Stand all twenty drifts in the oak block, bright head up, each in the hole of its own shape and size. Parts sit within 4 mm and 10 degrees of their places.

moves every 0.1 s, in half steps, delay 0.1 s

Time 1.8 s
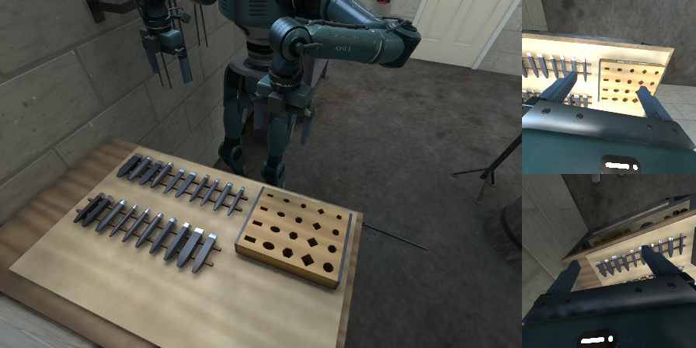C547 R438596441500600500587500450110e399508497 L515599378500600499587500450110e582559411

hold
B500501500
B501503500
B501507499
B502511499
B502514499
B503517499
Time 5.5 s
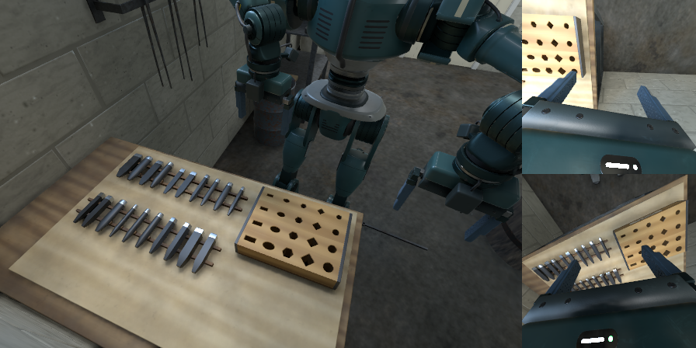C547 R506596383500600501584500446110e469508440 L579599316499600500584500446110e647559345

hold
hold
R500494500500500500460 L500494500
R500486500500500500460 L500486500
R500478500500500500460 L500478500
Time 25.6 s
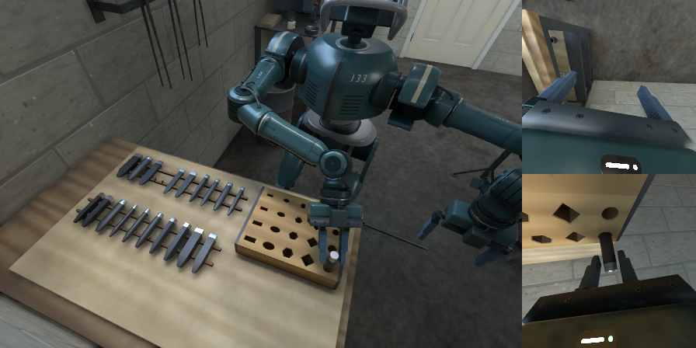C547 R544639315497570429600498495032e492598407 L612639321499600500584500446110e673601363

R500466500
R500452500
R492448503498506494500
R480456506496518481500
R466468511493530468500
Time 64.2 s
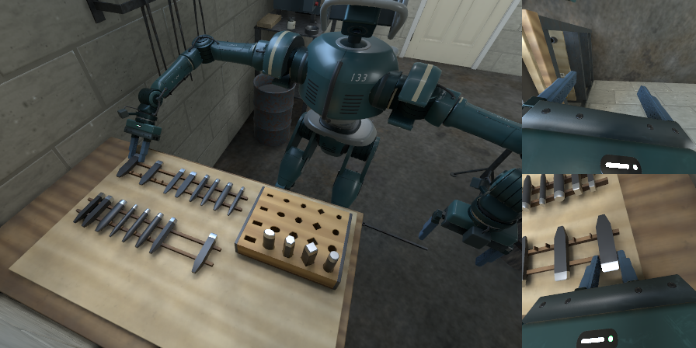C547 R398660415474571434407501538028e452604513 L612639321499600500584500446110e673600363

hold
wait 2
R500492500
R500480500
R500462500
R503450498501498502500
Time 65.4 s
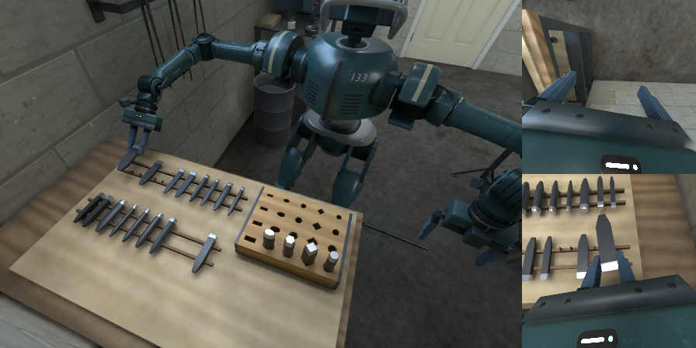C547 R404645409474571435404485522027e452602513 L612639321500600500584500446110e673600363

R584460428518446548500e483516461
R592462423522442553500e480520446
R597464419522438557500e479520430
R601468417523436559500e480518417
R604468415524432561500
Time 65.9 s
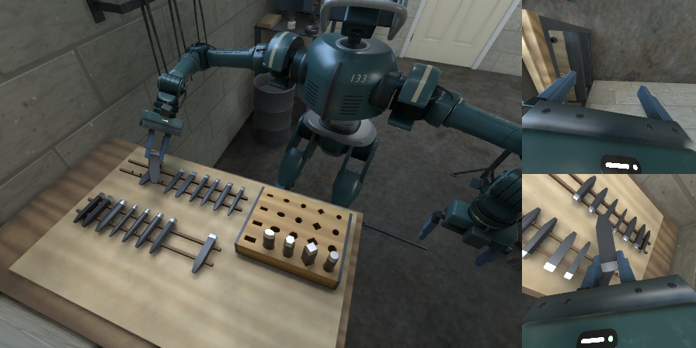C547 R428635390474571435425443467027e447607500 L612639321500600500584500446110e673601363

R604470415524432561500
R602474416523432559500
R605474412524432561500
R601476414524434561500
R601478417523434559500
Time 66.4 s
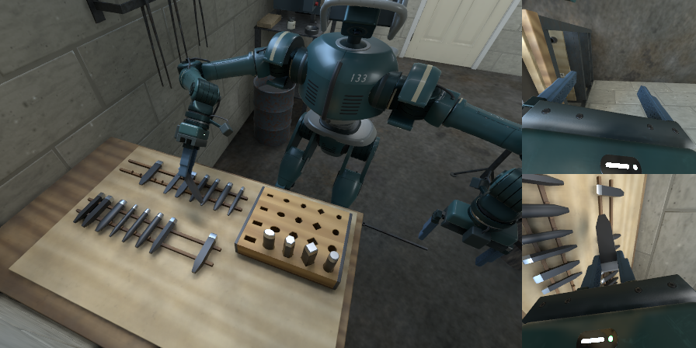C547 R457627366474572435502433425027e445609469 L612639321500600499584500446110e673601363

R600480420522436557500e533462388
R595484423521440556500e540456398 Le503496501
R590486427519442553500
R579490434517448546500
R570492443515454540500
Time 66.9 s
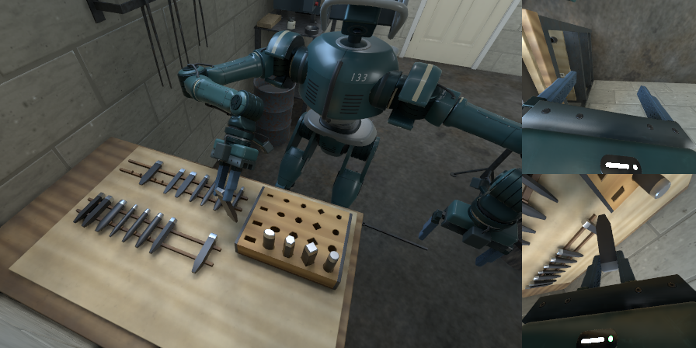C547 R484622345474571435573470438027e454599440 L612639321500600499584500446110e673600363

R556498455512464533500
R544506465510472525500
R524514481506484515500
R508516494
R500510500
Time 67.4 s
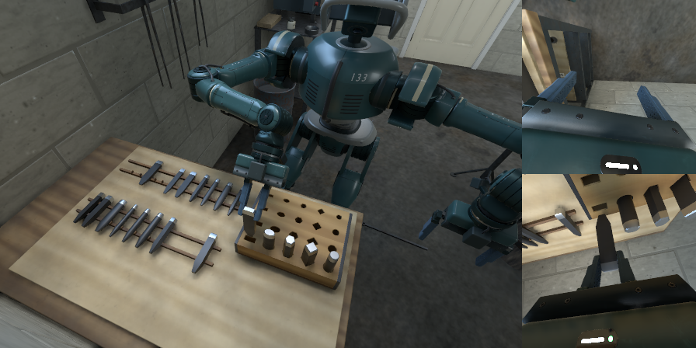C547 R497623333474571435593500463027e464594427 L612639321500600500584500446110e673600363

hold
R499500503
hold
hold
R500498500
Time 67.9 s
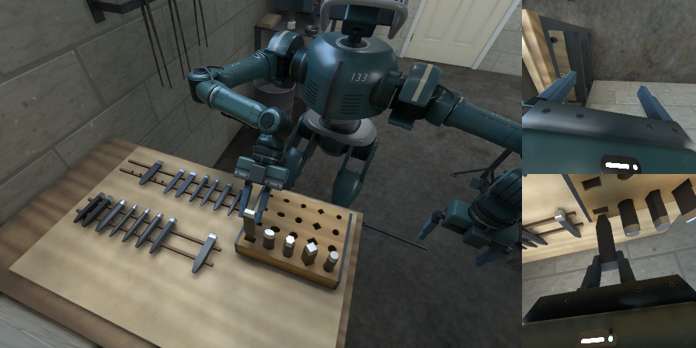C547 R497625333474571435593500463027e464595427 L612639321499600500584500446110e673600363

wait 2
R499506498502500499500
R497516499
R498526501
R500530500
R500532500
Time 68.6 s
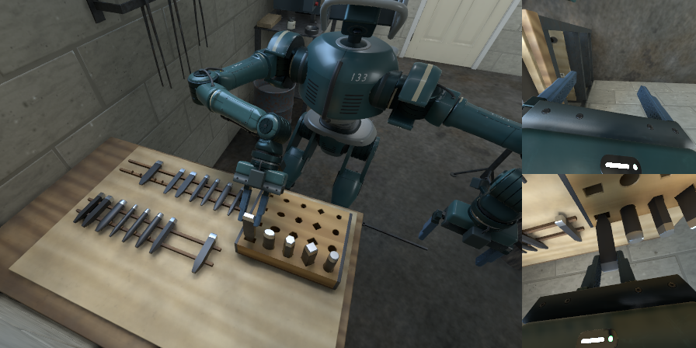C547 R497629333474572435593500463027e464596427 L612639321500600500584500446110e673600363

R501536502501498502500
R501532502
R500524500500500500500
R498516501
R498512501
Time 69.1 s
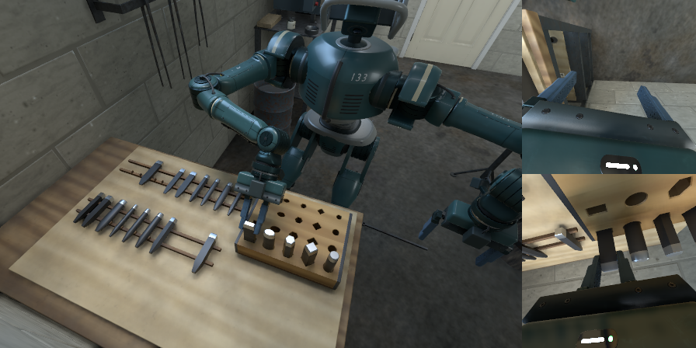C547 R497638333474572435593500463027e463601427 L612639321499600500584500446110e673600363

hold
hold
hold
R500498500500500500510
R500498500500500500505
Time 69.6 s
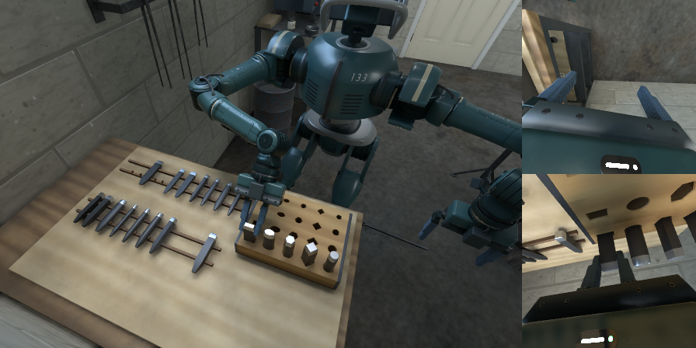C547 R497639333475572435593500463028e463601427 L612639321499600500584500446110e673600363

hold
R500502500
R500496500
R500484500
R500466500
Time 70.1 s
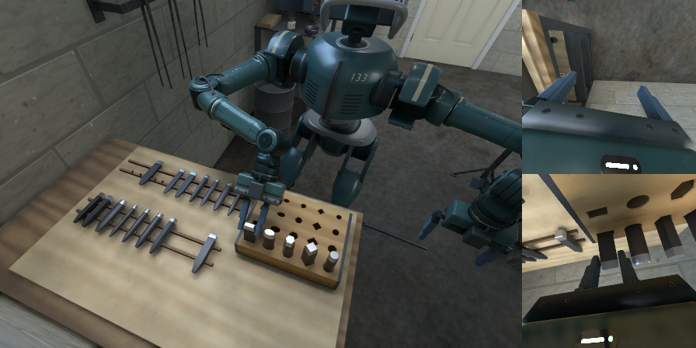C547 R497638333475572435593500463032e463601427 L612639321499600500584500446110e673600363

R501452502
R495450503498508494500
R482458505492522481500
R466472511486534469500
R457482515484546458500
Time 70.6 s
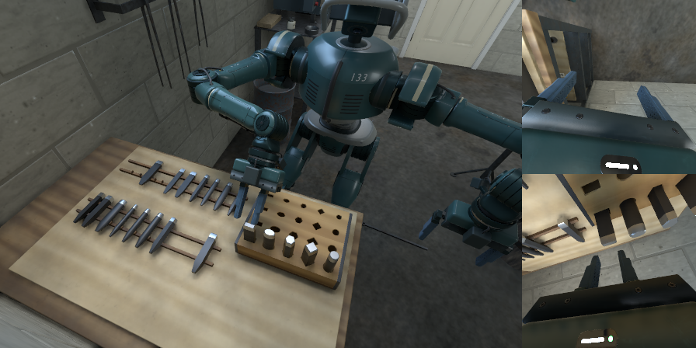C547 R494626334474572435588489453032e463596428 L612639321499600500584500446110e673600363

R449492518481554450500
R440500519476562444500
R434506521474566440500e477548537
R431510523474568438500e480550538
R428516525474568438500e480546542
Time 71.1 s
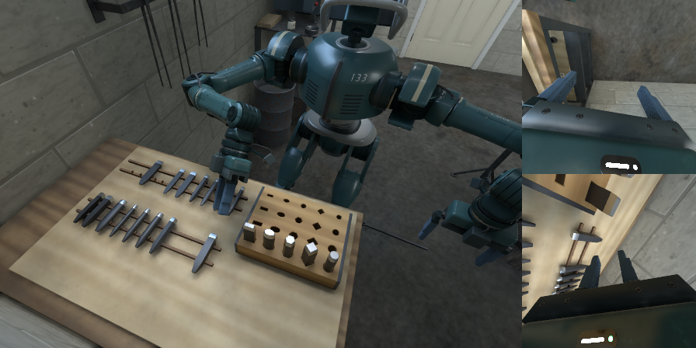C547 R479625339475572435533443425032e456605437 L612639321500600500584500446110e673600363

R425518525473570436500e481540547
R423524526472572434500
R425526525473572436500
R423528526475572435500
R425528525473570436500
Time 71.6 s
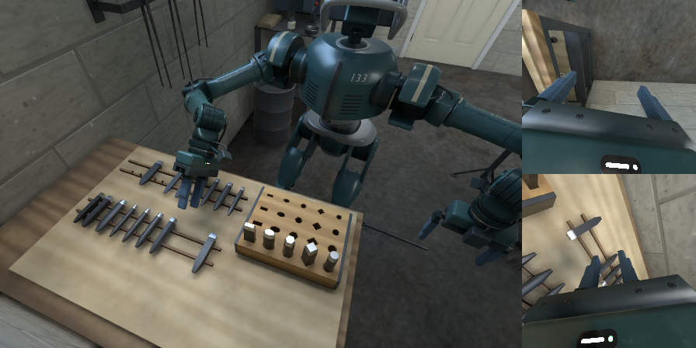C547 R458631346475572435446434448032e452616449 L612639321499600500584500446110e673600363

R429530524473570436500
R434530523474568438500
R439530520475564442500
R446530517478558447500
R452530515481550455500
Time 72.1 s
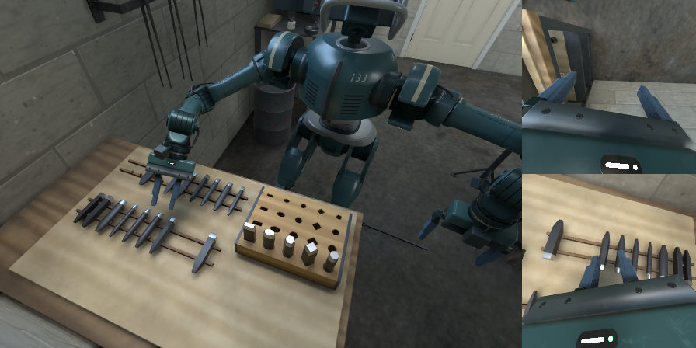C547 R439640352475571434404476510032e452626458 L612639321499600500584500446110e673600363

R463528513485542464500
R477526509491526477500
R491524504496512491500
R500516500
R502508499
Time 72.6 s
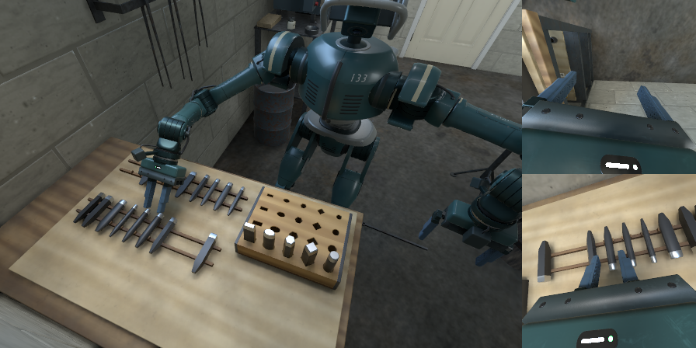C547 R432647355474571434407501538032e453631462 L612639321499600500584500446110e673600363

hold
hold
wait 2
R497508495
R495520489
R496532491
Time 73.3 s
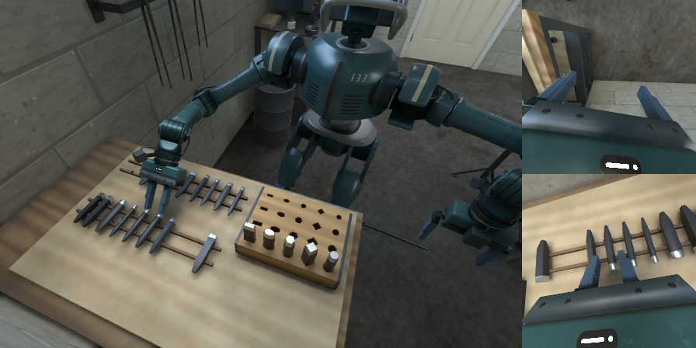C547 R432648354474571434407501537032e453632461 L612639321499600500584500446110e673600363

R498536494502498499500
R499536498
R500532500
R500524500
R500512500
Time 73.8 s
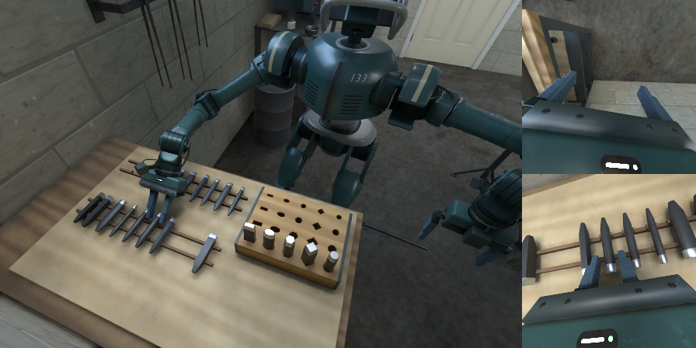C547 R432657353475572435407501537032e455635461 L612639321499600500584500446110e673600363

R500506500
hold
hold
hold
R500498500500500500468
hold
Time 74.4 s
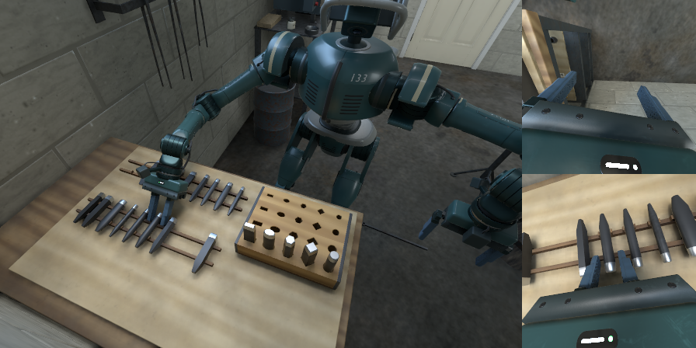C547 R432659353475571435407501537032e455635461 L612639321499600500584500446110e673600363

hold
R498500501
hold
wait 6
R500502500
hold
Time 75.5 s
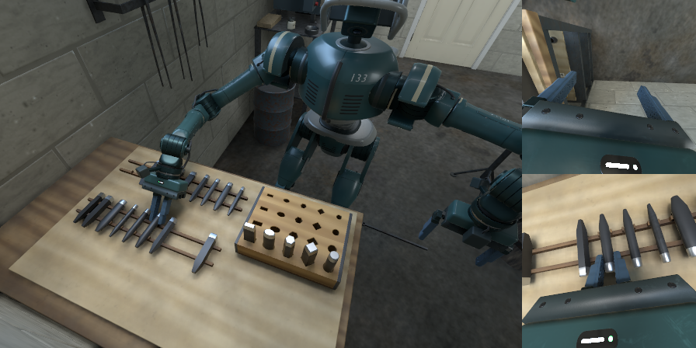C547 R431659353475571435407501537018e455635461 L612639321499600500584500446110e673600363

hold
R500492500
R500482500
R500462500
R503448501498498501500
R521440498501488512500
R540440495502476525500
